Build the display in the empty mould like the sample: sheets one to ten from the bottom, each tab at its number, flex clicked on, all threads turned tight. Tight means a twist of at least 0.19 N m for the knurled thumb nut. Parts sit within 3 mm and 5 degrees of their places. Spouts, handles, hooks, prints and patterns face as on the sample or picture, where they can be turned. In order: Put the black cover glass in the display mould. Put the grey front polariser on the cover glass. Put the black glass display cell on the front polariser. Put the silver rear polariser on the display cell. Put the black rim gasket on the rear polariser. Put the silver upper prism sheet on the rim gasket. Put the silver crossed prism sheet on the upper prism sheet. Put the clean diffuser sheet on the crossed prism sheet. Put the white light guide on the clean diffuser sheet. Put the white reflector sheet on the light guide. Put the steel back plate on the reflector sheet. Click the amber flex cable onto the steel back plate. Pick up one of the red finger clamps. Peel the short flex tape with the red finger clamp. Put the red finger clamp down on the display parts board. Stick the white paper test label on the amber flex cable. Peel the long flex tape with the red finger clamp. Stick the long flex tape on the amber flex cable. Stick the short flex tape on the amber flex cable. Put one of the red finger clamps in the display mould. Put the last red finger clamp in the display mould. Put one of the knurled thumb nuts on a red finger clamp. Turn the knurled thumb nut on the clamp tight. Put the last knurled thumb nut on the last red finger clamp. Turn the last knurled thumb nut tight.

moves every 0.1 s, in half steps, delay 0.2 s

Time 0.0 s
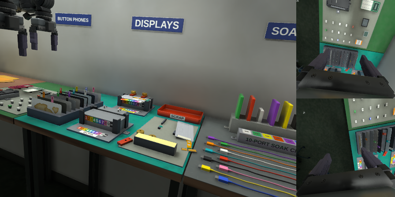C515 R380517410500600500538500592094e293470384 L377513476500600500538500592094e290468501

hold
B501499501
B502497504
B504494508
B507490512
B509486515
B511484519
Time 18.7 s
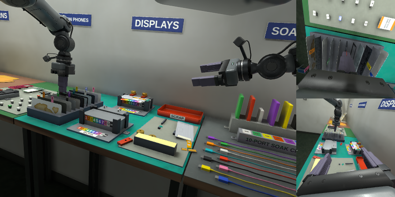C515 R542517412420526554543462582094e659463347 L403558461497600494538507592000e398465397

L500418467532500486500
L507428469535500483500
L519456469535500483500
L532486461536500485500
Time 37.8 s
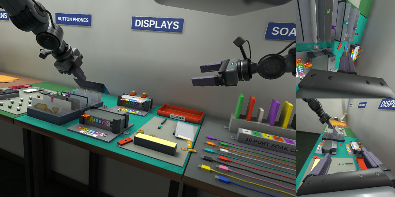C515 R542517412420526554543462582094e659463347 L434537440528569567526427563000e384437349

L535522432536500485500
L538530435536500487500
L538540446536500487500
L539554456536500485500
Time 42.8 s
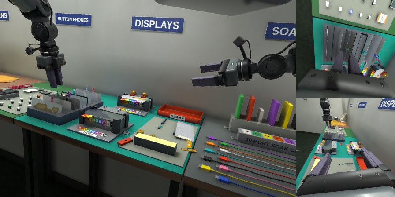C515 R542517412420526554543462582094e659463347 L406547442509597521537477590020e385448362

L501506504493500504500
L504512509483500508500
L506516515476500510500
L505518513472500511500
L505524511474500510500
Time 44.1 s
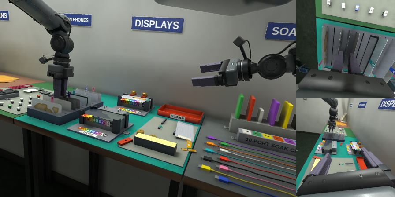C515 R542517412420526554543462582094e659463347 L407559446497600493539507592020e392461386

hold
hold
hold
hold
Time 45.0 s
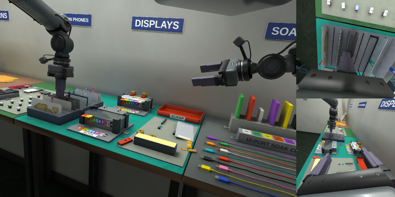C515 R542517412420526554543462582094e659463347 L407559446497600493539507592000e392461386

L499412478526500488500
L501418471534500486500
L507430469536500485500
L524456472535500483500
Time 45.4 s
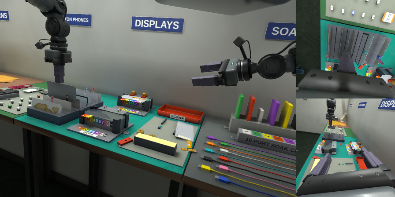C515 R542517412420526554543462582094e659463347 L407543445500600502539498592000e386450374

L539482474535500483500
L549502474535502483500
L553512473535502483500
L555516470536500485500
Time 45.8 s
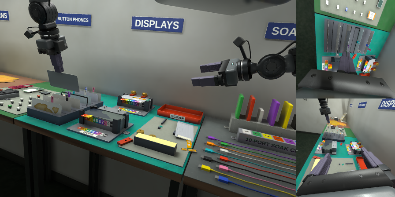C515 R542517412420526554543462582094e659463347 L412531437512594531536466587000e384434351

L555518470536500485500
L555516470535500483500
L553514471537500485500
L553516471537498485500
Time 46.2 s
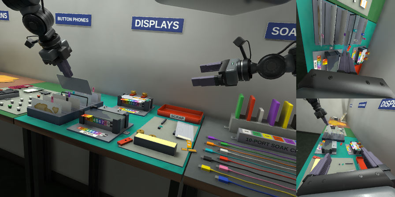C515 R542517412420526554543462582094e659463347 L424533431523581554532441574000e386426343

L552516469536498485500
L552514469536500485500
L551516471536500485500
L549524472536500485500
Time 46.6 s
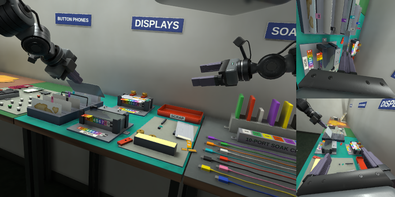C515 R542517412420526554543462582094e659463347 L436536425531560574523420556000e385431344

L547534472536500485500
L545548475536498485500e530634532
L542558478534498486500
L535556483530500489500e554622503
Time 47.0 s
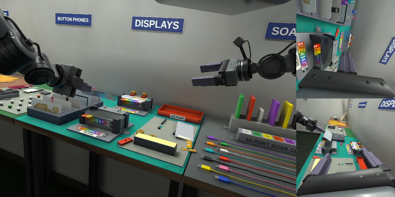C515 R542517412420526554543462582094e659463347 L447542418537535586513406532000e386452349

L523546486523500492500e553592483
L510526491511498495500e533548484
L502508500
hold
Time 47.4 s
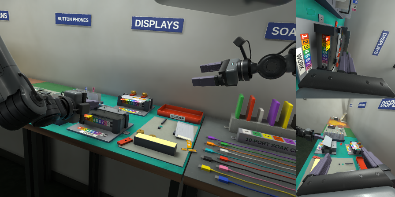C515 R542517412420526554543462582094e659463347 L454553414539514591505401512000e397478351

hold
L500518500
L500534500e519524485
L502532500e518522481
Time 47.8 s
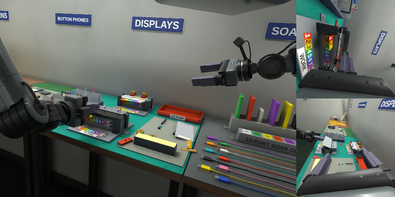C515 R542517412420526554543462582094e659463347 L455555414538510592504401509000e399480350

L501524498e516518488
L498522500e515516492
L499520502500500500520e512514491
L500512500
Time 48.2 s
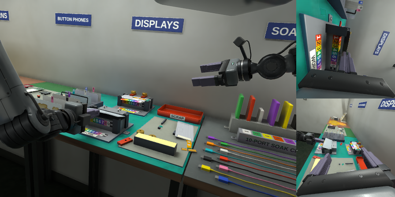C515 R542517412420526554543462582094e659463347 L455561413538510592504401509000e402485348

hold
hold
hold
hold
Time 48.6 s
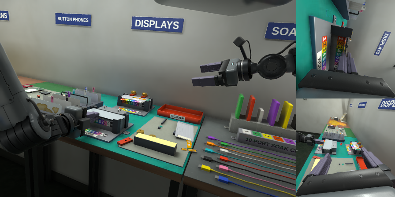C515 R542517412420526554543462582094e659463347 L455564413538510592504401509011e404487346

hold
hold
L489492478497500503500
L480480462491500504500
L478468470480500509500
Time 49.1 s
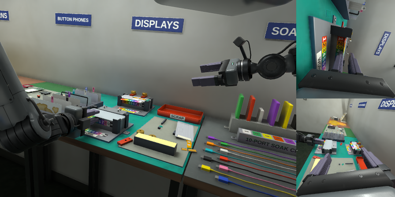C515 R542517412420526554543462582094e659463347 L455564414538510592504401509020e404487346

L482456494470500511500
L485450506468500512500
L487452505468502514500
L485458508466502514500
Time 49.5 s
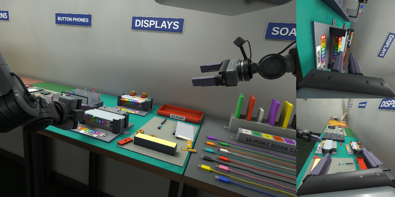C515 R542517412420526554543462582094e659463347 L451557408537526589510403524020e394471346

L481462515468500514500
L476470528468500514500
L471478540466500512500
L464490556466502512500
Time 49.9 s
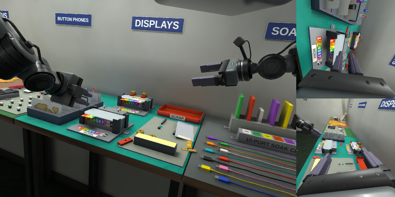C515 R542517412420526554543462582094e659463347 L448549410533548581519412545020e386449346

L459500570468502512500
L455504577468500514500
L451506578466500514500
L451508578464500515500
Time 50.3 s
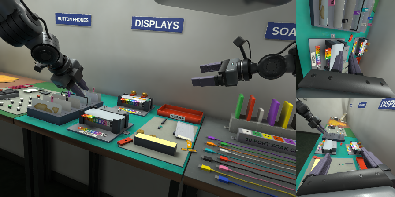C515 R542517412420526554543462582094e659463347 L440545422527572564528431566020e384436347

L451508578464500515500
L450506576464500515500
L452504575466500514500
L456506572466500512500e519564603
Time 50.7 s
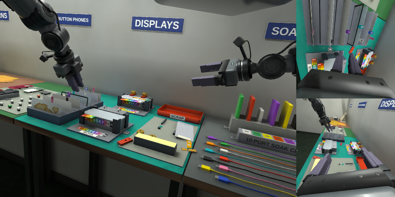C515 R542517412420526554543462582094e659463347 L429546440518588544534453581020e384443355

L462506565470502511500e524546607
L475504543478502510500e521530579
L486506520487500505500
L495506505492500502500
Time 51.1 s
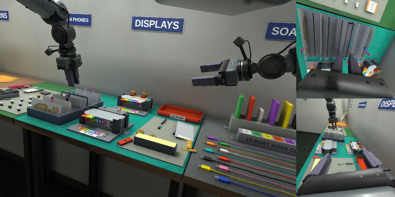C515 R542517412420526554543462582094e659463347 L419547455510596525537474589020e388456375

hold
hold
hold
hold
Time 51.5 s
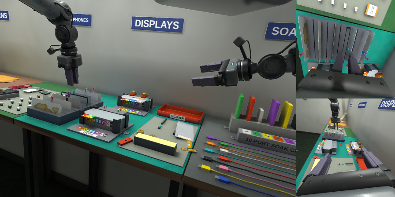C515 R542517412420526554543462582094e659463347 L416547460507599516538483591020e390459382

hold
L501506504493500504500
L504512509483500508500
L508514515476500510500e532516574
L508516515472500511500e538502588
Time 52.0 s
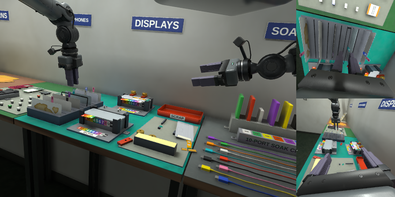C515 R542517412420526554543462582094e659463347 L416548460505599512538488592020e390460384

L505524511474500510500e541498585
L504530509478500510500e540500571
L502536501487500507500e527500545
L497534497e511498518
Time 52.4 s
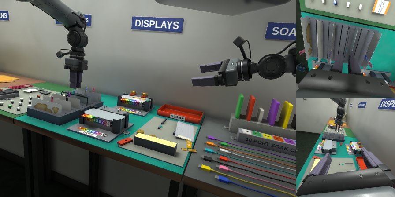C515 R542517412420526554543462582094e659463347 L418553463497600492538508592020e398461401

L497522495e501496504
hold
L500500502
L500500500500500500480
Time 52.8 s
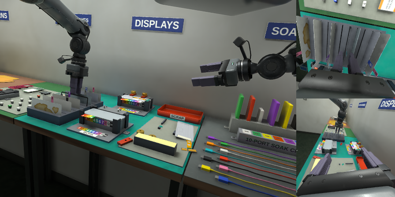C515 R542517412420526554543462582094e659463347 L418559462495599489538512592020e402461407

hold
hold
hold
hold
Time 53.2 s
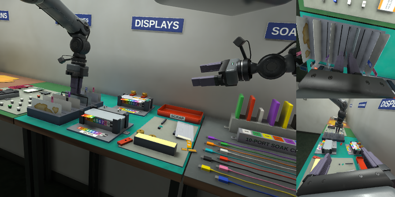C515 R542517412420526554543462582094e659463347 L418559462495599489538512592008e402461407

hold
hold
hold
L501468504e492476502
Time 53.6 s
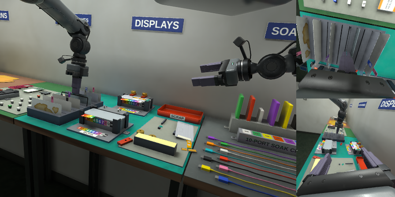C515 R542517412420526554543462582094e659463347 L418559462495599489538512592000e402461407

L503434505504500499500e481454498
L499416496515500494500e457448459
L497414478524500488500e440454414
L498416467530500487500e438454387
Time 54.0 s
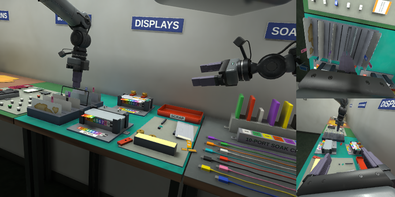C515 R542517412420526554543462582094e659463347 L418551463495599490538511592000e400456407

L503424468534500486500
L512450466533502484500
L523478459531502484500
L534498455534500486500
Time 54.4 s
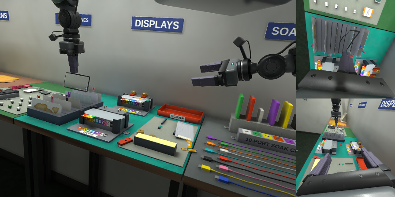C515 R542517412420526554543462582094e659463347 L418532457505599515538484591000e387446385

L539510456534500486500
L540516453533500484500
L540516453533500484500
L540516451534500486500
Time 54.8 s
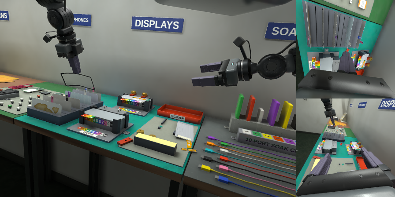C515 R542517412420526554543462582094e659463347 L426532447516591539535458584000e383440361

L540514453534500486500
L538514454536500485500
L538514452536500485500
L537514450534500486500
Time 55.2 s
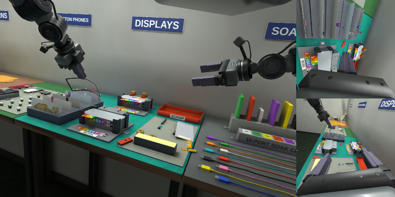C515 R542517412420526554543462582094e659463347 L435534437526576560529435570000e385434346

L538514452534500488500
L536514452534500488500
L538516452534500486500
L537524456534500486500
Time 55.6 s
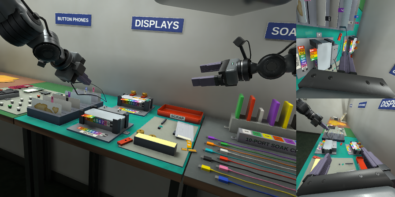C515 R542517412420526554543462582094e659463347 L444537426532555577522417551000e385437346

L538536462536500485500
L538550470536500485500
L538560477534500486500e553636514
L533554482528498489500e558614492
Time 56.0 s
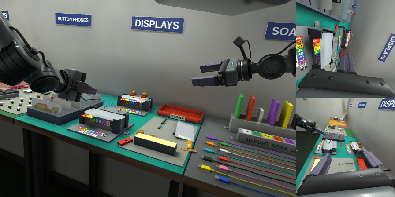C515 R542517412420526554543462582094e659463347 L452544416538530588512405528000e387455352

L523544486519498491500e552584483
L511524493509498496500e530544489
L500508500
L496500501500500500500
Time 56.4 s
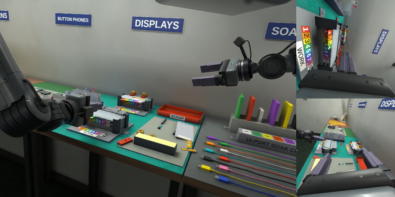C515 R542517412420526554543462582094e659463347 L458555412539510592504401510000e398480353

hold
hold
L500518502e510512491
L500534502e519522485
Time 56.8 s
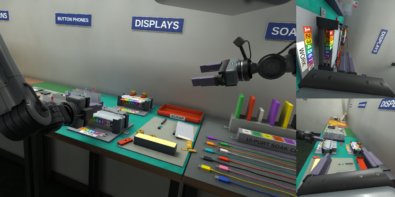C515 R542517412420526554543462582094e659463347 L458555412539510592504400509000e399482352

L502532500e519522485
L500524500e516518488
L500522500e514516490
L500520502500500500520e513514493
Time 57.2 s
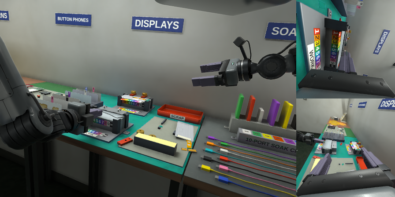C515 R542517412420526554543462582094e659463347 L458561412539510592504400509000e402485350

L500512502
hold
hold
hold
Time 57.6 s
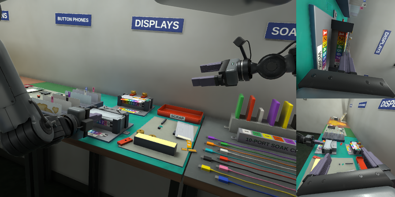C515 R542517412420526554543462582094e659463347 L458564412538510592504400509000e405488348

hold
hold
hold
hold
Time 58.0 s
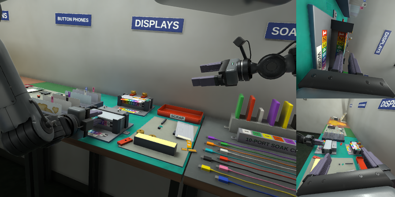C515 R542517412420526554543462582094e659463347 L458564412539510592504400509020e405488348

L489490480495500503500e483476481
L478478462487500505500e465450474
L476464469478500510500
L482454494470500513500
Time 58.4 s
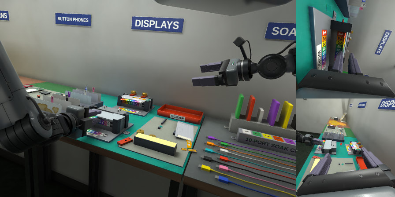C515 R542517412420526554543462582094e659463347 L457563411538511592505401511020e404486347

L485450508466500514500
L487452505464500515500
L484454512464500515500
L480460527466502512500
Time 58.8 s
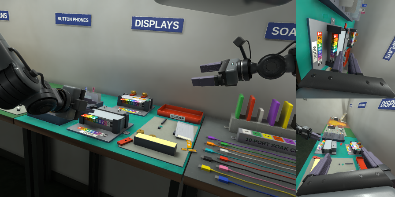C515 R542517412420526554543462582094e659463347 L452553408535538586515407535020e391465346

L475472551466502512500
L472484571466500514500
L469496586468500514500
L467504594470502511500
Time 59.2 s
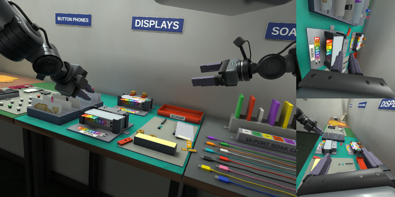C515 R542517412420526554543462582094e659463347 L448546414531560574523420555020e385444347

L464506597470500511500
L464506597470500511500
L464506597470500513500
L464506597470500513500
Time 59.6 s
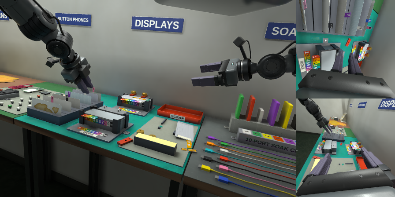C515 R542517412420526554543462582094e659463347 L440546437523579556530439573020e384442351

L465506595470500511500e519562603
L465506593470500511500e526552615
L466504588470502513500
L473504576474502510500
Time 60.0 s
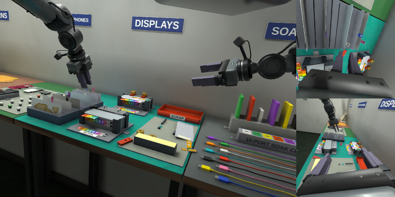C515 R542517412420526554543462582094e659463347 L432546459516591538535459584020e386455368

L482504552481500509500
L490504525489500505500
L496502507
hold
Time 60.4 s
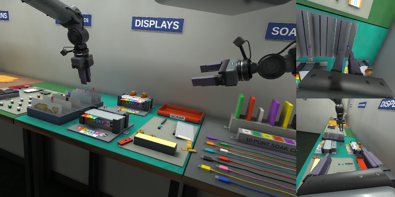C515 R542517412420526554543462582094e659463347 L426547474509597523537475589020e394462391

hold
hold
L500502500
hold
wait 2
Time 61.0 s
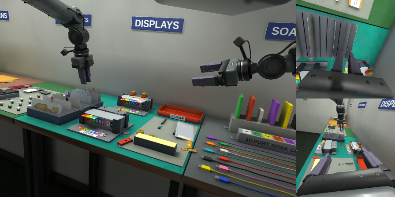C515 R542517412420526554543462582094e659463347 L426547475509597522537477590020e395462393

L503506503491500504500
L504512509481500509500
L508514515476500510500e539496575
L505516513472500513500e547488585
L503522512474500512500e553490582
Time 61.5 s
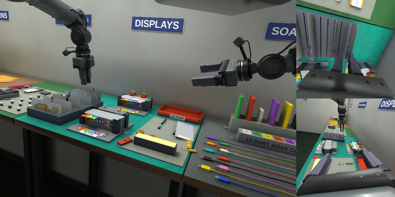C515 R542517412420526554543462582094e659463347 L426548475507598517538482591020e398463399

L504530509478500510500e551490566
L501534504487500505500e537494544
L498534500e517498519
L497524497
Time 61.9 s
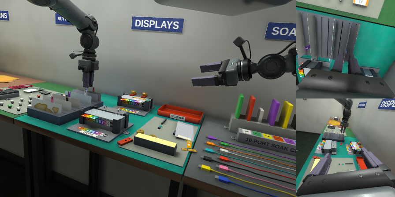C515 R542517412420526554543462582094e659463347 L428554478498600496539504592020e408461416

hold
hold
L500500500500500500480
L500500500
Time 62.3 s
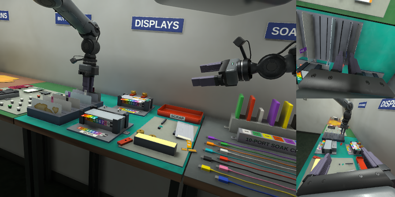C515 R542517412420526554543462582094e659463347 L427559478497600494539507592020e411461418

hold
hold
hold
hold
hold
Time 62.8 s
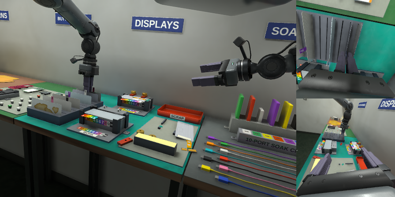C515 R542517412420526554543462582094e659463347 L427559478497600494539507592003e411461418

hold
L500466502e489476498
L500430500504500499500e473462490
L498412492515500494500e443460450
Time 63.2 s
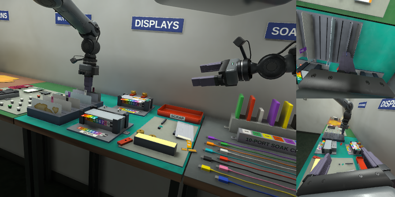C515 R542517412420526554543462582094e659463347 L427558478497600494539507592000e411461418

L498410476526500488500e421464412
L500416467534500486500e420466392
L504428464536500485500
L515456453535500483500
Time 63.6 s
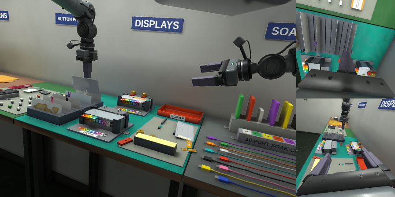C515 R542517412420526554543462582094e659463347 L427538475503600509539491592000e399452408

L524486439533500484500
L532506428534500486500
L536514428535500483500
L536516426535502483500
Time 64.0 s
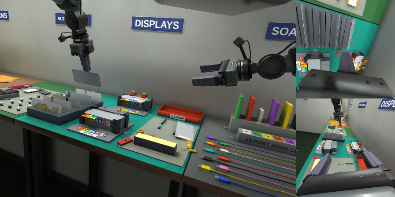C515 R542517412420526554543462582094e659463347 L431531463514593534536463586000e387447381

L536516426536502485500
L536516426537500485500
L535516424537500483500
L533514422535500483500
